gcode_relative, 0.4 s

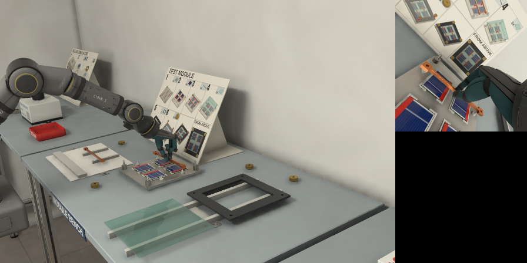R 635 -82 43, 6 0 -100, 100 -4 6, 0, tips 13 32 105, 14 44 106, 5 38 55. Base. Camera -4 -1323 565, 50 81 -30, 84 -54 -8

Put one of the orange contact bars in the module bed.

G91 G1 X0.7 Y-0.4 Z-7.0 A0.2 B-2.3 C-1.7 S0.0
